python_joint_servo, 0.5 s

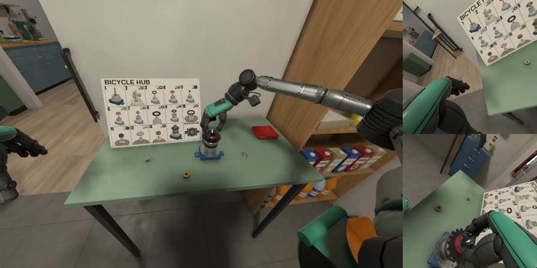R joints 118 68 -110 93 127 -65 -56, 511 -271 131, 0 0 -100, 30 95 0, 16, tips 15 31 124, 25 62 126, 6 62 125, -10 42 56, -22 42 51. L joints 59 59 -30 132 59 -101 51, 451 212 194, 0 1 -100, -100 0 0, 96, tips 15 12 123, 21 -106 124, 4 -106 125, -13 -107 122, -28 -104 102. Torso joints 232. Base. Camera 144 -37 447, 71 -36 -61, -41 -91 6
right.servo_j([2.052, 1.182, -1.922, 1.624, 2.219, -1.127, -0.979])
right.gripper.move(0.016)
right.move_thumb(0.015, 0.031, 0.124)
right.move_index(0.025, 0.062, 0.126)
right.move_middle(0.006, 0.062, 0.125)
right.move_ring(-0.010, 0.042, 0.056)
right.move_little(-0.022, 0.042, 0.051)
left.servo_j([1.038, 1.023, -0.524, 2.297, 1.025, -1.764, 0.884])
left.gripper.move(0.096)
left.move_thumb(0.015, 0.012, 0.123)
left.move_index(0.021, -0.106, 0.124)
left.move_middle(0.004, -0.106, 0.125)
left.move_ring(-0.013, -0.107, 0.122)
left.move_little(-0.028, -0.104, 0.102)
torso.move(0.232)
base.move(0.000, 0.000, 0.000)

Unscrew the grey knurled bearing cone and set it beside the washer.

right.servo_j([1.902, 0.791, -1.828, 1.125, 2.337, -1.800, -1.977])
right.gripper.move(0.002)
right.move_thumb(0.017, 0.053, 0.117)
right.move_index(0.022, 0.050, 0.122)
right.move_middle(0.006, 0.052, 0.121)
right.move_little(-0.021, 0.041, 0.052)
left.servo_j([1.034, 1.025, -0.523, 2.299, 1.025, -1.761, 0.885])
torso.move(0.233)
